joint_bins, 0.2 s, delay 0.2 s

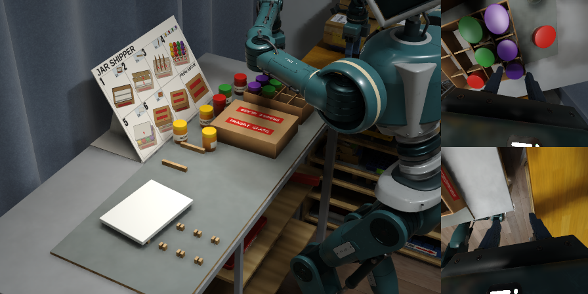R joints 120 66 -121 120 -81 82 35, 383 -290 125, 0 0 -100, 26 -96 0, 60. L joints 89 -4 -84 53 85 -94 -48, 540 -51 116, 0 0 -100, 97 -25 0, 47. Torso joints 357. Base. Camera -711 1376 1120, 59 -57 -58, -70 -72 0

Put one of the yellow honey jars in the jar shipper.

128 128 128 128 127 127 128 139 127 158 128 157 130 128 127 119 129 128 128 128
